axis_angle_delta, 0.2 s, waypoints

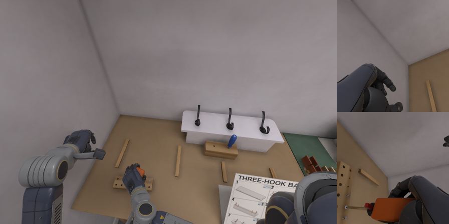R 389 73 1031, 57 -26 -78, 68 68 27, 35, tips 1 19 123, 22 66 125, 5 70 125, -13 63 121, -27 68 109. L 460 213 1215, 26 0 -97, -97 -1 -26, 13, tips 15 -27 124, 15 -67 126, 6 -43 74, -10 -41 66, -22 -39 60. Base. Camera 111 -15 1708, 69 -14 -71, -20 -98 0

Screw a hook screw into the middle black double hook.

right position: 0.0 0.0 0.0; gripper: 2.0; thumb: 0.7 4.0 -1.3; index: -0.2 -1.7 -0.6; middle: 0.0 -1.2 -0.5; ring: 0.1 0.0 0.0; little: 0.0 -0.2 0.0
left position: 0.0 0.0 0.0; rotation: 0.14 -0.36 0.92 0.6; gripper: 1.4; thumb: 0.0 0.0 0.0; index: 0.0 0.0 0.0; middle: 0.0 0.0 0.0; ring: 0.0 0.0 0.0; little: 0.0 0.0 0.0
base: 0.0 0.0 0.0
